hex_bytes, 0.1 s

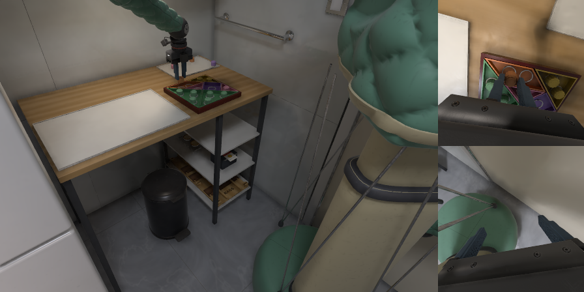R 765 956 635, -1 92 40, 100 1 -1, 110. L -159 482 1128, -1 100 0, 74 0 67, 28. Base. Camera 1405, 2 62 79, 100 -4 0

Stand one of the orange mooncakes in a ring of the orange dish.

80080080080080080000080480380A800800800C1F800800800
